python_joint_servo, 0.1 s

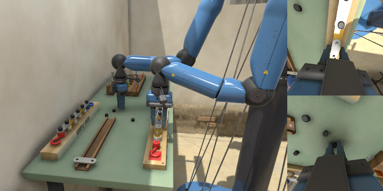R joints -1 14 81 0 -95 -15, 523 -207 18, 0 0 -100, 28 -96 0, 15. L joints -29 -2 107 0 -105 -75, 377 48 54, 0 0 -100, -97 24 0, 33. Torso joints 779. Base. Camera 522 777 452, -11 -93 -36, -99 11 1
right.servo_j([-0.019, 0.243, 1.418, 0.000, -1.663, -0.268])
right.gripper.move(0.015)
left.servo_j([-0.513, -0.032, 1.870, -0.001, -1.841, -1.305])
left.gripper.move(0.033)
torso.move(0.779)
base.move(0.000, 0.000, 0.000)

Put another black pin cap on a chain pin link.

right.servo_j([-0.057, 0.219, 1.502, 0.000, -1.721, -0.230])
right.gripper.move(0.000)
left.servo_j([-0.513, -0.033, 1.887, -0.001, -1.855, -1.304])
